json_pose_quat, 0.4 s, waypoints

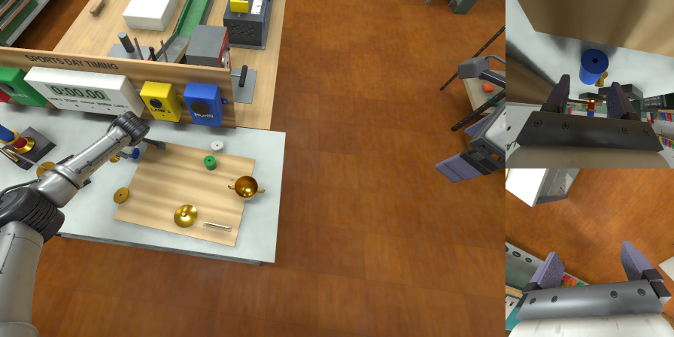R 441 -329 1294, 6 6 -100, 75 -66 1, 94. L 581 497 926, 7 55 -83, -99 13 0, 60. Base. Camera 220 7 1625, 42 4 -91, 10 -99 0
{"right": {"position": [0.441, -0.329, 1.294], "rotation": [0.015, -0.910, -0.411, -0.041], "gripper": 0.094}, "left": {"position": [0.581, 0.497, 0.926], "rotation": [0.217, -0.631, 0.719, 0.194], "gripper": 0.060}, "base": [0.000, 0.000, 0.000]}

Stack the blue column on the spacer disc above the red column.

{"right": {"position": [0.441, -0.329, 1.295]}, "left": {"position": [0.581, 0.496, 0.883], "gripper": 0.054}}
